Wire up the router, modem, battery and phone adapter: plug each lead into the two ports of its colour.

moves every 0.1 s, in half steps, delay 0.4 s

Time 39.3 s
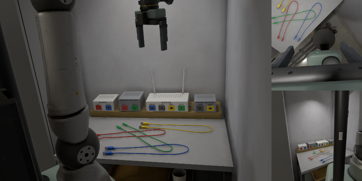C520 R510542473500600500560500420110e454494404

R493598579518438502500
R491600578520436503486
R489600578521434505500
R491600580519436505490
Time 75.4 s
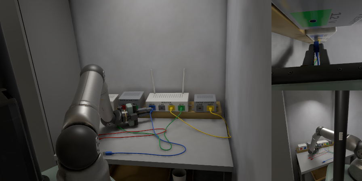C520 R506640561597500526500400500011e450567492

R491500461500502500500
R493498468
R495500478
R497500489500502500500
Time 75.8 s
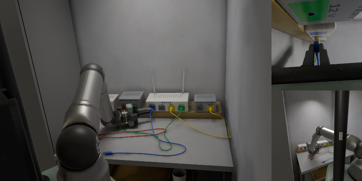C520 R506640558597500526500400500011e450566492

hold
hold
hold
hold
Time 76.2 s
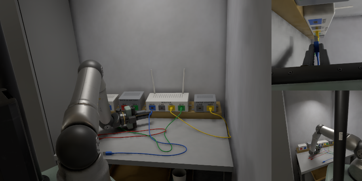C520 R505640552597500525500400500011e449563491

hold
R502502499
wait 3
R501498506
R501498513500498500500
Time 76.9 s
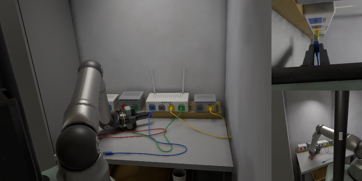C520 R505640552597500525500400500011e449563491

R503498521
R504498528500496500500
R505498524
R503498515
R500500508500498500500
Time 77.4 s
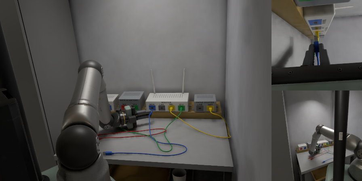C520 R505640553597500525500400500011e449563491

hold
hold
hold
R501498502
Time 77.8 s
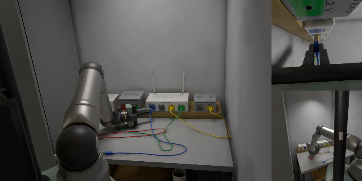C520 R506639558596500527500400500011e450565491

R504498507500500498500
R503500511
R502500511
R502500509500498500500
R504500509
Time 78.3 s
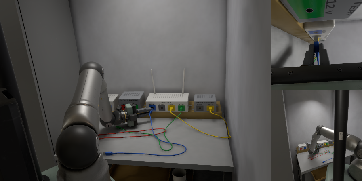C520 R506639559596500527500400500011e450565491

R503500511
R503498511
R505498514500498500500
R505498514
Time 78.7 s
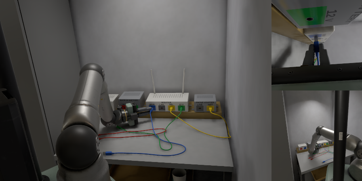C520 R506639561596499528499400500011e450566492

R506498516
R506498518
R507498520
R507498522
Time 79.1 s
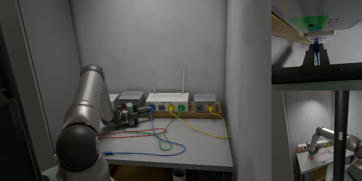C520 R507640562596500528499400501011e450567492

R507498520
hold
hold
R504498509500498500500
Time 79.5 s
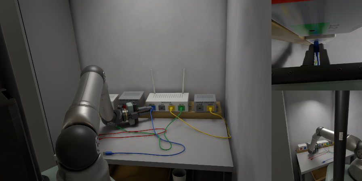C520 R507640564596500527499400501011e450569492

R501498502500500500513
R502498500
hold
hold
R498500500
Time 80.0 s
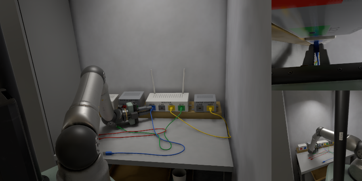C520 R507640564596500527499400501011e450569492

hold
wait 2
R493500496
R486498490
R475492484501502506500
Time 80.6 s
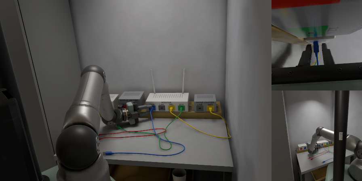C520 R507639564596500527499400501024e450568492

R468484478503500513500
R471474474506494526500
R478468474509490537500
R479472478512480544500
R472484487513470548500
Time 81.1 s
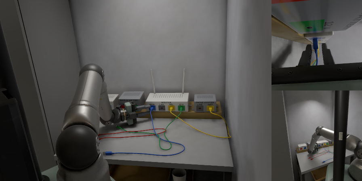C520 R504639562596501527501400501024e449566492

R467496492513464548500
R462506495511458546500
R458510494506458545500
R457510492499460545503
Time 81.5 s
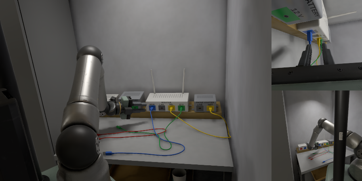C520 R498633557590524536527404495024e452545484

R455512491494462544500
R455512489488464542500
R454512487480466540500
R456512485474468539500
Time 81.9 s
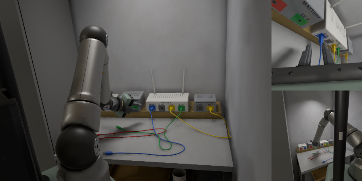C520 R489633555562548562560420502024e461528472

R455512483468472538500
R455512481462472536500
R454512478455474532500
R458510477454476528500
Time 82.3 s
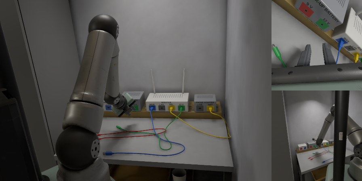C520 R479636552525569568579444527027e472520462

R463504481462482520500
R481504485472488512500
R489502493485494504500
hold
